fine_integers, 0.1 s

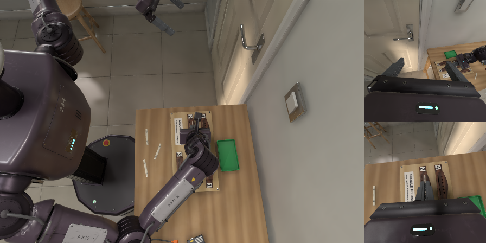R 479 126 71, -7 59 -80, 99 12 0, 2. L 388 388 378, 77 -16 -62, -16 -99 6, 110. Camera 458 -183 971, -3 35 -94, 100 9 0
47855,12645,7096,-17293,-19488,-5740,172,38830,38810,37790,27173,-1854,13043,11000

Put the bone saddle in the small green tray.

51444,10712,7606,-18048,-18938,-5958,0,38864,38780,37784,27178,-1865,13056,11000
